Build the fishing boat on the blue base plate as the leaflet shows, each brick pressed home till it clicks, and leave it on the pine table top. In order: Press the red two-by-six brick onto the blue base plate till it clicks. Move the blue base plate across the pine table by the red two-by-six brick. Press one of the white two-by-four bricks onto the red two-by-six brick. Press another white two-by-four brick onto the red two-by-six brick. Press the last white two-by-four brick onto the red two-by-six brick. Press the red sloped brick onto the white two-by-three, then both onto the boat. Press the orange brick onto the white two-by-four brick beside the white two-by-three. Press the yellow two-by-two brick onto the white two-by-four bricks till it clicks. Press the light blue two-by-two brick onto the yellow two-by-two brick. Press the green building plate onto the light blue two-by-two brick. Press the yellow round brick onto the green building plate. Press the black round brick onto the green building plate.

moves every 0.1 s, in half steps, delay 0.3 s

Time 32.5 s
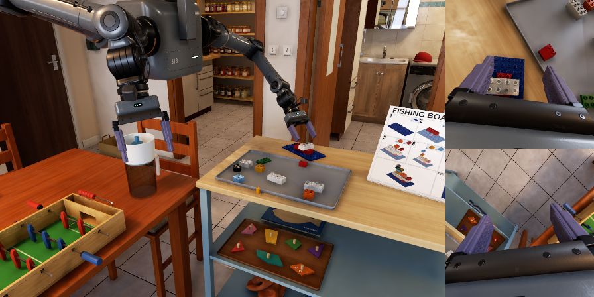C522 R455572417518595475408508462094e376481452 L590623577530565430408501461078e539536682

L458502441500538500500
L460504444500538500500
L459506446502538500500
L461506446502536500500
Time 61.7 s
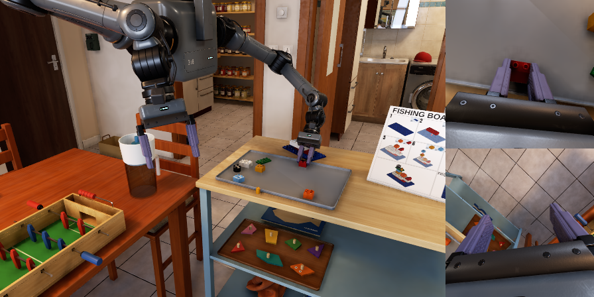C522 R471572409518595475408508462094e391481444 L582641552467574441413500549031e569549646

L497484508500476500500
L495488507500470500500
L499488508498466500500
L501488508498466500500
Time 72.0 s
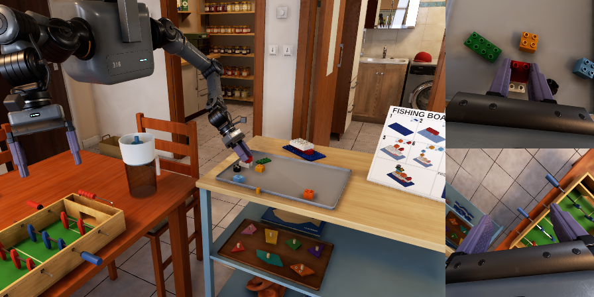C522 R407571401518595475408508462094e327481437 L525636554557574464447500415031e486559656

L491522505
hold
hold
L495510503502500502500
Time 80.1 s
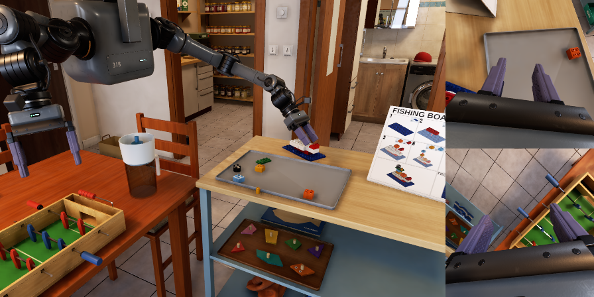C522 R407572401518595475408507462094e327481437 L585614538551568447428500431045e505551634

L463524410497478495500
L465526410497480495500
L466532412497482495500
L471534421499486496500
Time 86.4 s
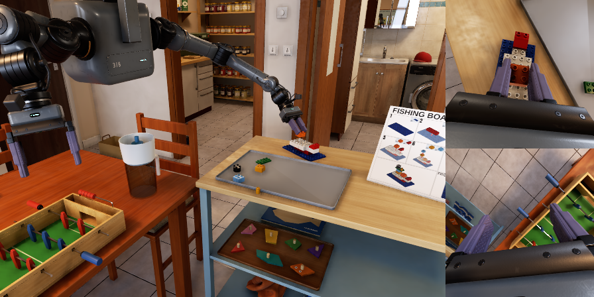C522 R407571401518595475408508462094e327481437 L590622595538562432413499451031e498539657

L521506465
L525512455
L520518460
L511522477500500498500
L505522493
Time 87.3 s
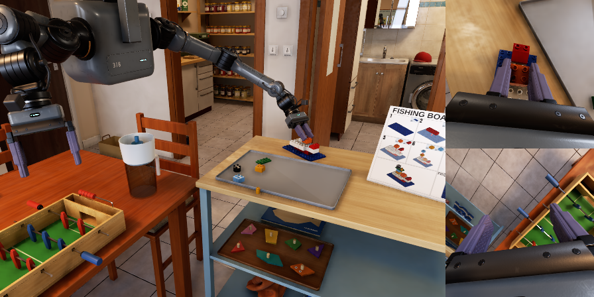C522 R407571401518595475408508462094e327481437 L595627585538562431412500452031e503545646

L500506500
L500506500
hold
hold
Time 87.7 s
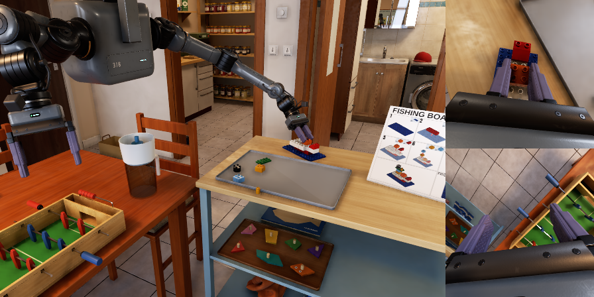C522 R407572401518595475408508462094e327481437 L595629585537562431412500452031e503546645

L496514499502500500500
L494522501
L492526501504500503500
L490526503
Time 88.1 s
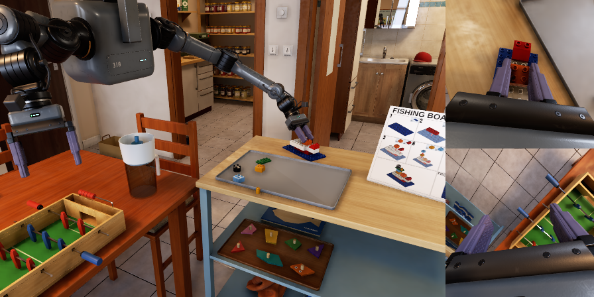C522 R407572401518595475408508462094e327481437 L595629585537562431412500452031e503546645

hold
hold
hold
L494514499502500500500
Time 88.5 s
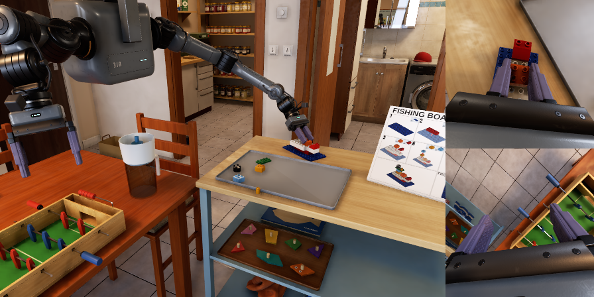C522 R407572401518595475408508462094e327481437 L595630585538562431412500452031e503546645

L498504500500500500500
L500502498
L500502498500502500519
hold
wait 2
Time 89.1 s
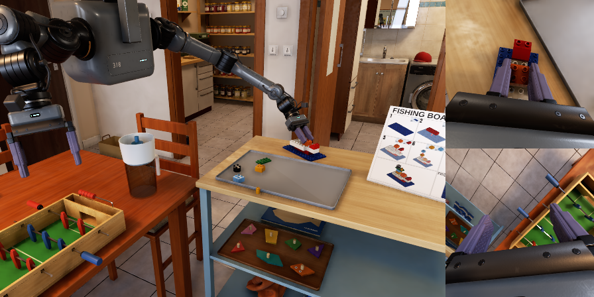C522 R407572401518595475408508462094e327481437 L595630585538561431412500452031e503546644

hold
hold
L500496500
L498480500
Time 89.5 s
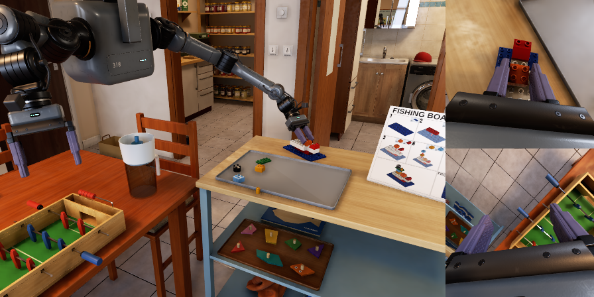C522 R407571401518595475408508462094e327481437 L595630585537561430412500453043e503546644

L494464497
L479452489502496500500
L459450476502494500495
L435462464502490502500
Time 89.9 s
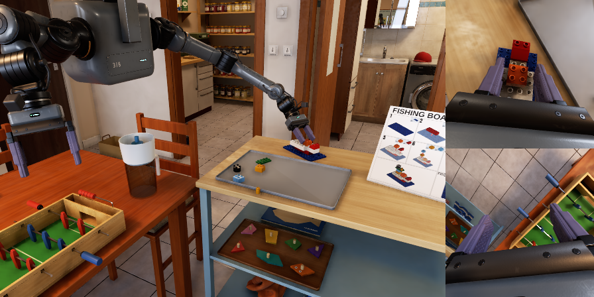C522 R407571401518595475408508462094e327481437 L595628585537561430412500453050e503545645

L416480453502486502500
L409494446502482502500
L407504446502480502500
L409510446502480502500
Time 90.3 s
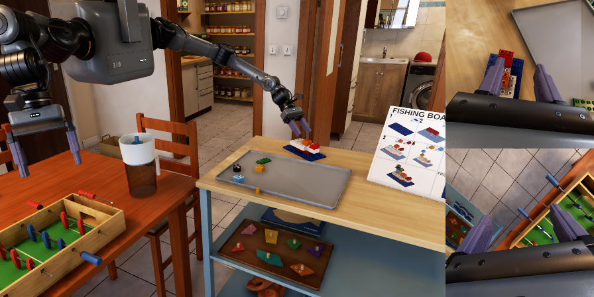C522 R407572401518595476408508462094e327481437 L587618580540563433414500449050e498539657

L411514448504478503500
L411518448504478503500
L411522448503478505500
L411526448503480505500
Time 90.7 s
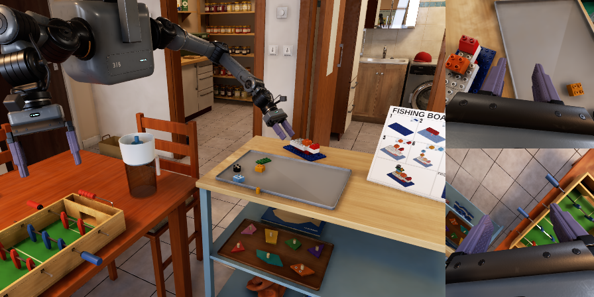C522 R407571401518595475408508462094e327481437 L567618568549564441423500436045e493538664

L415526447504482503500
L426528453502484502500
L439530459502488502500e497546463
L460530468502492500500e499538465
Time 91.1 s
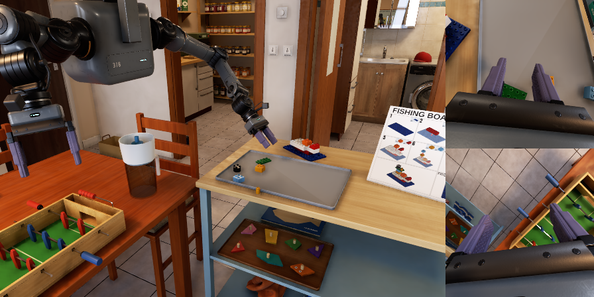C522 R407571401518595475408508462094e327481437 L547623557556567452435500424045e492546660

L481528479e500528474
L494518489500498500500
L501508496
hold
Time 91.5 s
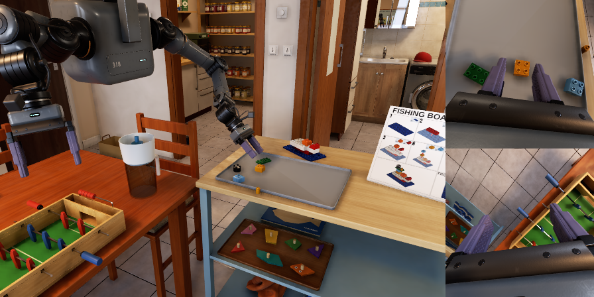C522 R407571401518595475408507462094e327481437 L534629547559569458442500418045e491556653

hold
hold
L509512495
L518524488
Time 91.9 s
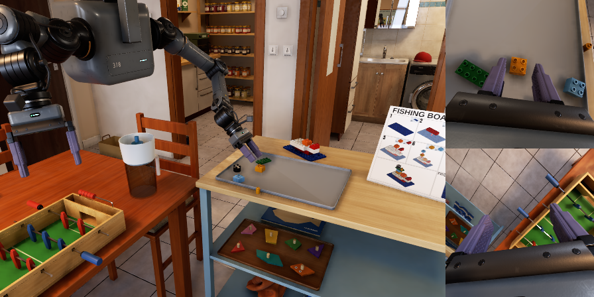C522 R407571401518595475408508462094e327481437 L533632546560569459443500418045e491558651

L521532483
L518534485500498502500
L513526492
L509516495500500500500
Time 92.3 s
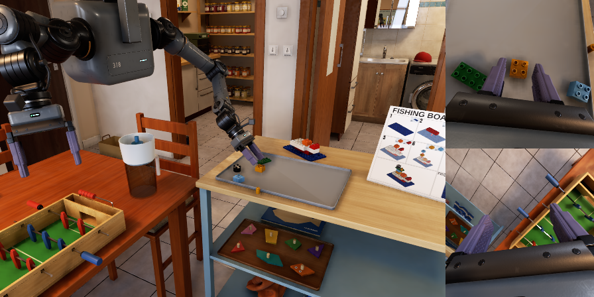C522 R407571401518595475408508462094e327481437 L535636544560569459443500418045e492560649

L502508498
hold
hold
L500500500500500500460
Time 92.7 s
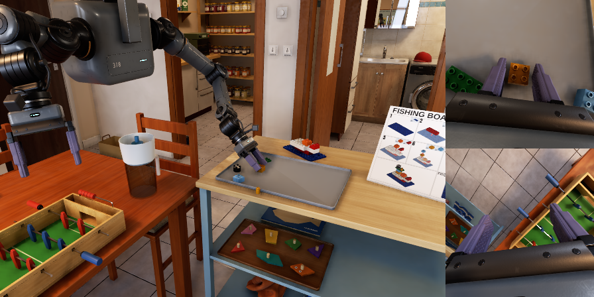C522 R407572401518595475408508462094e327481437 L538641542559569459444500417045e492563645

L500500500500500500460
L500500500500500500460
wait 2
L500500500500500500469
hold
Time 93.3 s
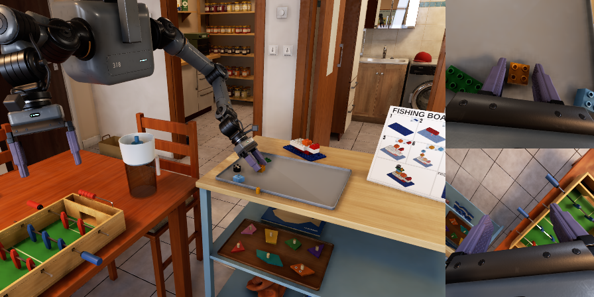C522 R407571401518595475408508462094e327481437 L538641542559569459443500417045e492563645

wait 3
L507486507
L514472518500502500500
L527468536500506500500
L541470554500508500500
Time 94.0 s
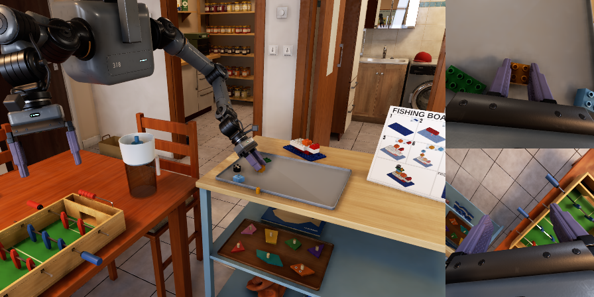C522 R407571401518595475408508462094e327481437 L538641542559569459444500417031e492563645

L551472568500512500500
L555474577500516500500
L557476581500518500500
L559478581500520500500
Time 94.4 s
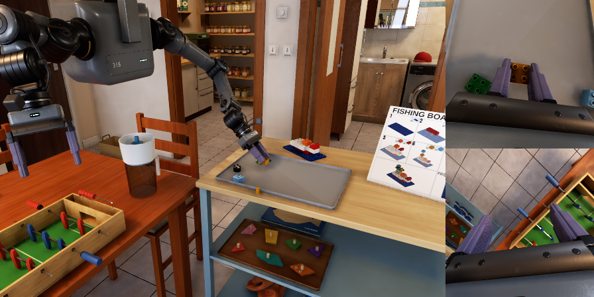C522 R407571401518595475408508462094e327481437 L543634550558569457441500420031e493556652

L559478579500520500500
L559480581500520500500
L557482581500520500500
L559482581500522500500
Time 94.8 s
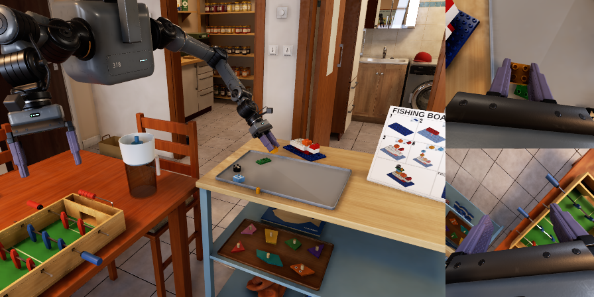C522 R407572401518595476408508462094e327481437 L556629567552569450430500428031e492543663

L559482579500520500500
L559484579500518500500
L554488571500514500500
L548492560500510500500
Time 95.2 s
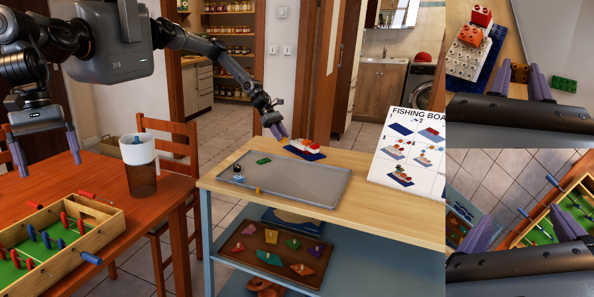C522 R407571401518595475408508462094e327481437 L568625586543569442420500440031e491535668

L538498542500506500500
L528502526500504500500
L516506513
L508506503
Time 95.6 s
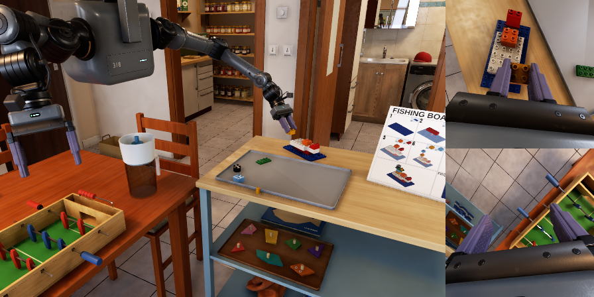C522 R407572401518595475408508462094e327481437 L580622602536569437414500450031e492534666

L504504499
hold
hold
hold
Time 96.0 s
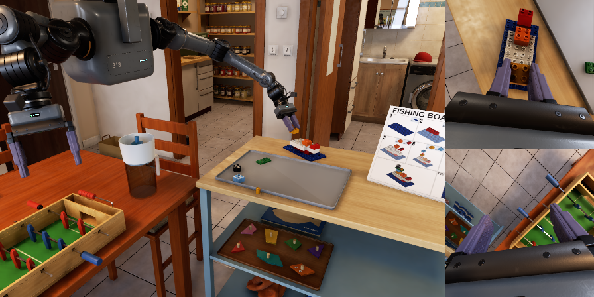C522 R407571401518595475408508462094e327481437 L584623606535569437413500451031e494535664

L509502481500502500500
L519504464
L523512455
L520520460502502500500
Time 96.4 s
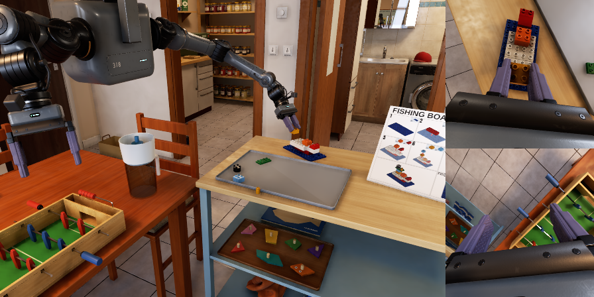C522 R407572401518595475408508462094e327481437 L585623605535569437413500451031e495535663

L511524477
L505520491
L500514498
L500510500
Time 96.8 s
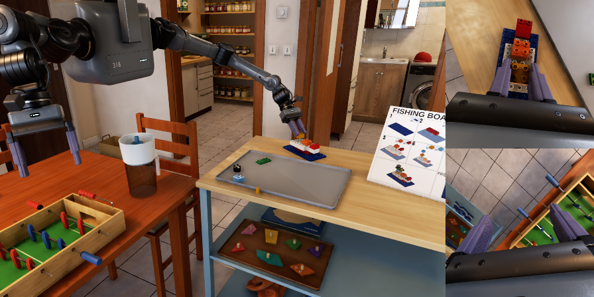C522 R407571401518595475408507462094e327481437 L589626596534569436412500453031e499539656

L500506502
L500504500
L500504500
L500504500
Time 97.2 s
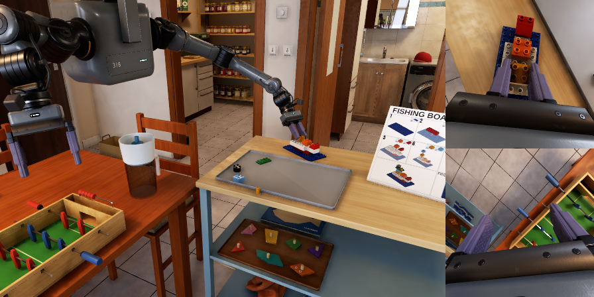C522 R407572401518595475408508462094e327481437 L590629596534569437412500453031e500542653

hold
hold
L498512500
L494520501502500502500
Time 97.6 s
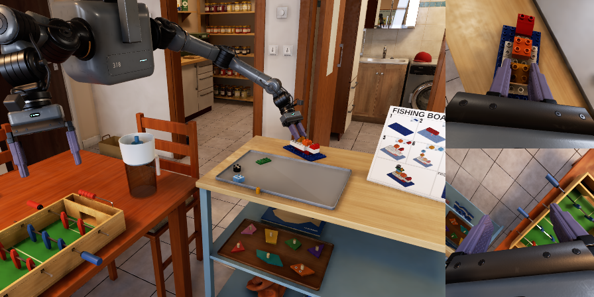C522 R407571401518595475408508462094e327481437 L590630596534569437412500453031e500542652

L492522501504500503500
L490522501
L490524503
hold
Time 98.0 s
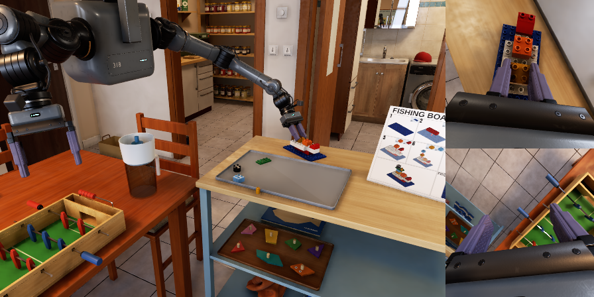C522 R407571401518595475408508462094e327481437 L590631596534569436412500453031e500543652

hold
L494512501
L498502500502502500500
L498500500500502500500
L500500500500500500519
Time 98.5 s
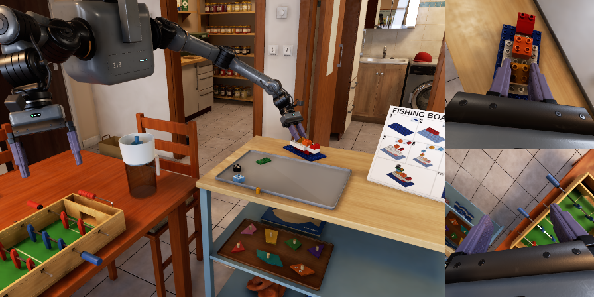C522 R407572401518595475408508462094e327481437 L590631596534569436412500453031e500543652

hold
hold
hold
hold
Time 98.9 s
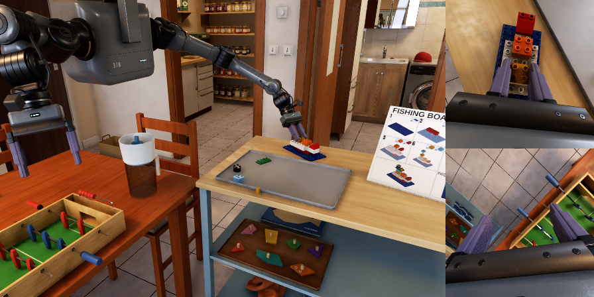C522 R407571401518595475408508462094e327481437 L590631596534569436412500453031e500543652

hold
L500496498
L498482498
L496464497
L487446490
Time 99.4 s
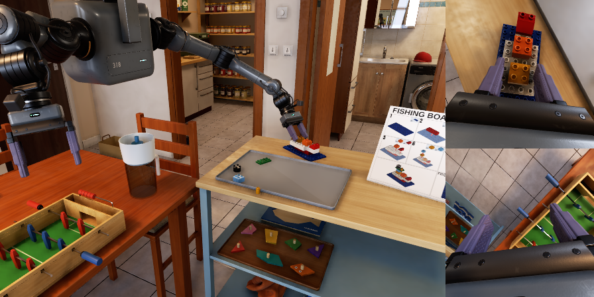C522 R407571401518595475408508462094e327481437 L590631596534569436412500453050e500543652

L475434478500500500495
L453440461500498500500
L433454446500496502500
L422472438498496502500
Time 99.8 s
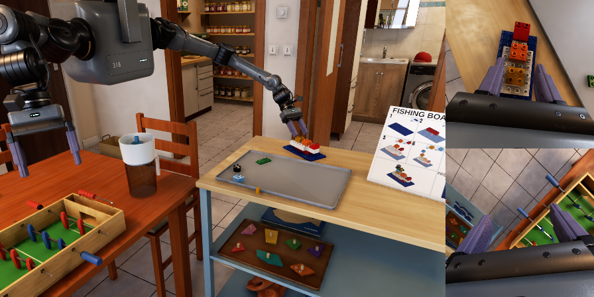C522 R407571401518595475408508462094e327481437 L588623595534569436412500453050e499538656

L419484433498496500500
L417494431498496500500
L417500431498496500500
L417508431500494500500e500504498
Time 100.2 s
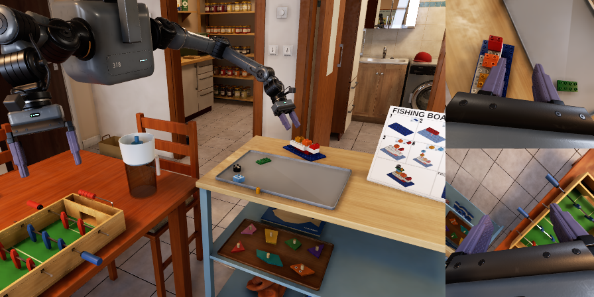C522 R407572401518595475408508462094e327481437 L575613584535569437413500451045e494532666

L419510432500494500500
L419510432498494500500
L419516433500494500500
L419518433500494500500
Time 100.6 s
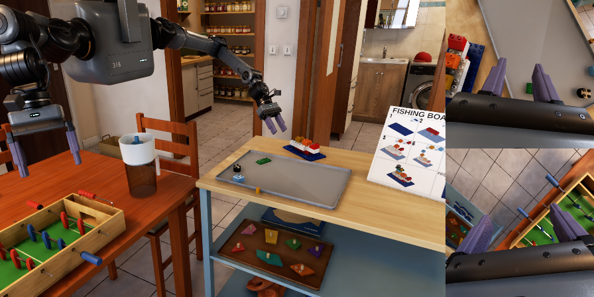C522 R407571401518595475408508462094e327481437 L557613568538569439415500447045e492532667

L419516432498494500500
L419520433500494500500
L421522434500494500500
L421526432500494500500
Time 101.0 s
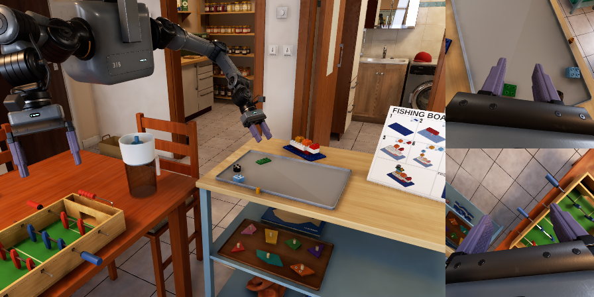C522 R407572401518595475408508462094e327481437 L539615553541569440418500443045e493538663

L425530432500496500500
L434532438500496500500
L447534450
L467532463
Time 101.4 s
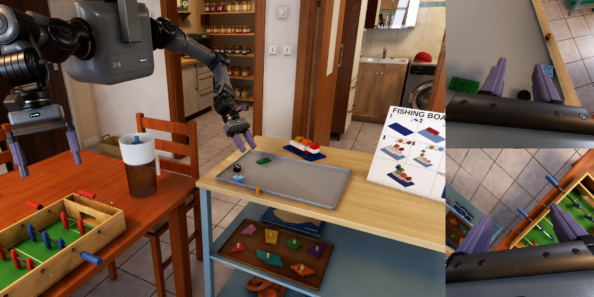C522 R407572401518595475408507462094e327481437 L522620538544569442421500439045e494551654

L485528478
L496518489
L499510496
hold
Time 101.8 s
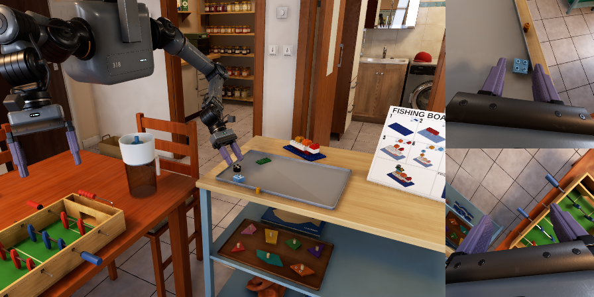C522 R407571401518595475408507462094e327481437 L510628526545569443422500438045e492563644

hold
hold
hold
L507506495
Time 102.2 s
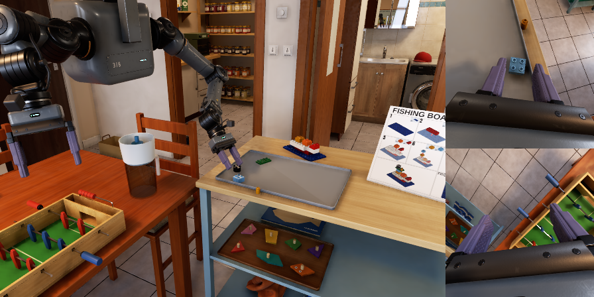C522 R407572401518595475408508462094e327481437 L510630525545569443422500438045e491565642

L512514488498498498500
L514520484
L513526484
L512526486
L510524487
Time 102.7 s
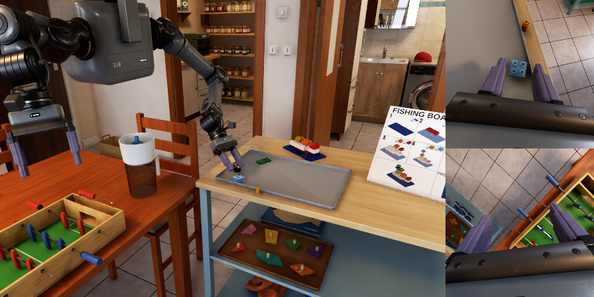C522 R407572401518595475408508462094e327481437 L511632523546568443422500437045e491566640

L507518493
L503512496
hold
hold
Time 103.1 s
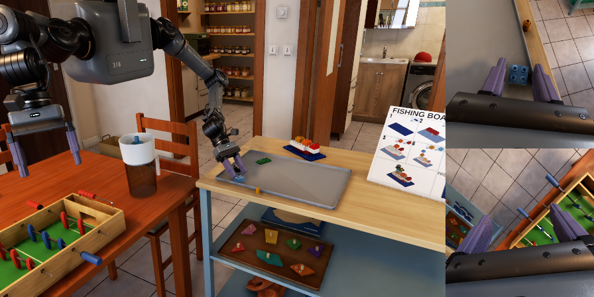C522 R407571401518595475408508462094e327481437 L514638520546568443422500437045e491568636

L500500500500500500460
L500500500500500500460
L500500500500500500460
hold
L500500500500500500469
hold
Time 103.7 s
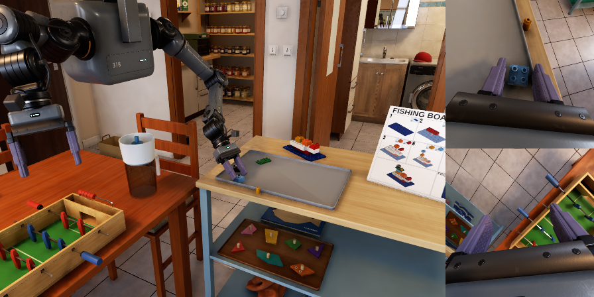C522 R407572401518595475408508462094e327481437 L514639520546568443422500437045e491569635

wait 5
L507488509
L515474518
L529472535
L543474551500502500500
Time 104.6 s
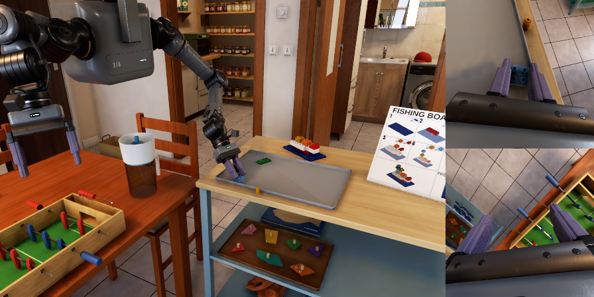C522 R407571401518595475408508462094e327481437 L514639520546568443422500437031e491569635

L553476564
L560478573500504500500
L562480576500504500500
L562480576500504500500
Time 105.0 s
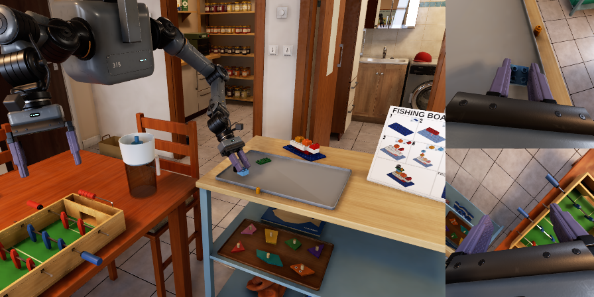C522 R407571401518595475408508462094e327481437 L520633527546568443422500438031e493563643

L562482576500506500500
L562484576500506500500
L562484576500506500500
L562484576500506500500
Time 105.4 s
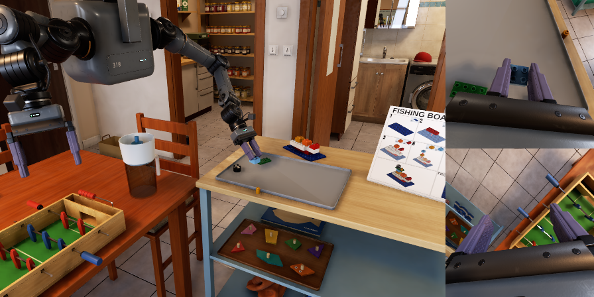C522 R407572401518595476408508462094e327481437 L533629544545568441420501440031e493551655

L564484576500506500500
L564484576500506500500
L561484578500506500500
L562486576500504500500
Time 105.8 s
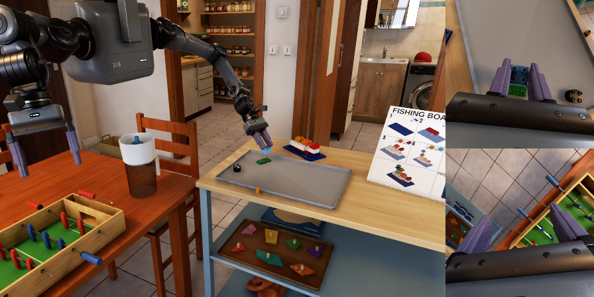C522 R407571401518595475408508462094e327481437 L547625561542568439417500444031e492540664

L564488576500504500500
L564486576500504500500
L564488576500504500500
L564490574500504500500
